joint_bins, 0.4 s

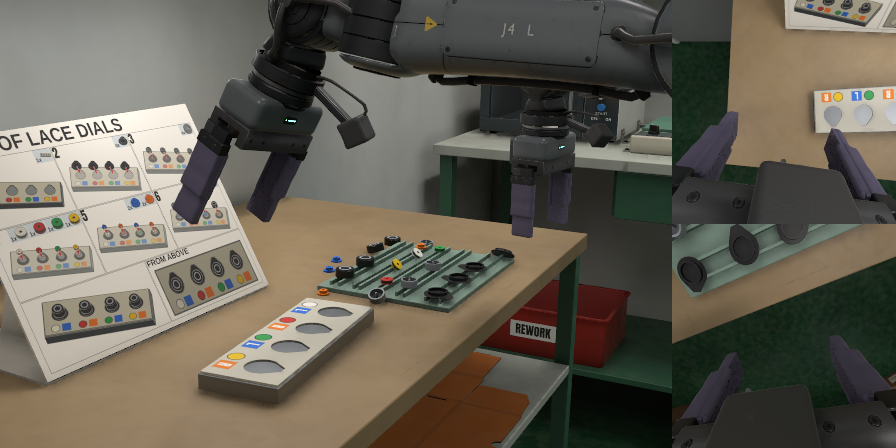R joints -44 2 -7 124 18 -80 -1, 171 -235 117, 0 0 -100, -18 -98 0, 94. L joints -34 13 0 133 0 -74 0, 326 295 228, 42 11 -90, -12 -98 -18, 94. Torso joints 691. Base. Camera -193 1007 430, 47 -85 -24, -87 -49 0

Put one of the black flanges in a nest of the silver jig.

127 128 128 128 128 128 128 255 127 128 128 128 128 128 128 255 128 193 180 128
